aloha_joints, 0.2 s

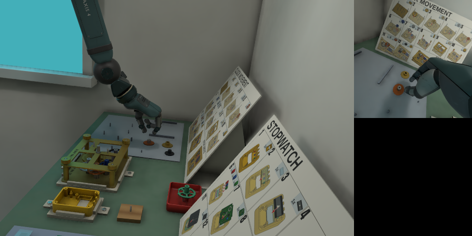R joints 16 66 95 -22 30, 654 -139 862, 21 26 -94, 77 -64 0, 7, tips 15 31 124, 15 63 126, 6 43 74. Torso joints 792. Base. Camera 257 -950 1230, 49 80 -33, 87 -49 10
[0.279, 1.154, 1.666, -0.392, 0.530, 0.07, 0.015, 0.031, 0.124, 0.015, 0.063, 0.126, 0.006, 0.043, 0.074, 0.792, 0.000, 0.000, 0.000]

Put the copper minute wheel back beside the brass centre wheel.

[0.280, 1.168, 1.662, -0.406, 0.529, 0.07, 0.016, 0.032, 0.125, 0.015, 0.063, 0.125, 0.006, 0.044, 0.075, 0.792, 0.000, 0.000, 0.000]
